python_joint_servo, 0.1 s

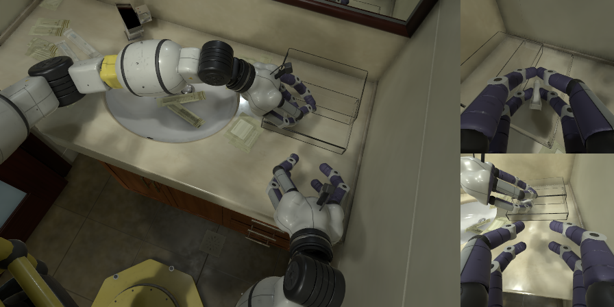R joints 18 -8 -7 131 16 -94 82, 726 -127 909, 73 44 -52, 46 -88 -11, 59, tips 29 -42 234, 29 42 234, -29 42 234, -29 -42 234. L joints 61 27 -59 93 -124 55 -80, 910 13 872, 54 -57 -61, -73 -69 0, 0, tips 29 8 236, 29 -12 237, -29 -16 235, -29 11 236. Torso joints 552. Camera 363 -166 1682, 31 27 -91, 68 -73 2
right.servo_j([0.310, -0.133, -0.117, 2.287, 0.284, -1.647, 1.431])
right.gripper.move(0.059)
right.move_thumb(0.029, -0.042, 0.234)
right.move_index(0.029, 0.042, 0.234)
right.move_middle(-0.029, 0.042, 0.234)
right.move_ring(-0.029, -0.042, 0.234)
left.servo_j([1.069, 0.476, -1.032, 1.624, -2.158, 0.956, -1.399])
left.gripper.move(0.000)
left.move_thumb(0.029, 0.008, 0.236)
left.move_index(0.029, -0.012, 0.237)
left.move_middle(-0.029, -0.016, 0.235)
left.move_ring(-0.029, 0.011, 0.236)
torso.move(0.552)

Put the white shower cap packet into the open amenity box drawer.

right.move_thumb(0.029, -0.043, 0.234)
right.move_index(0.029, 0.043, 0.234)
right.move_middle(-0.029, 0.043, 0.234)
right.move_ring(-0.029, -0.043, 0.234)
left.servo_j([1.072, 0.477, -1.030, 1.625, -2.153, 0.958, -1.400])
left.move_thumb(0.029, 0.011, 0.233)
left.move_index(0.029, -0.010, 0.232)
left.move_middle(-0.029, -0.013, 0.232)
left.move_ring(-0.029, 0.010, 0.232)
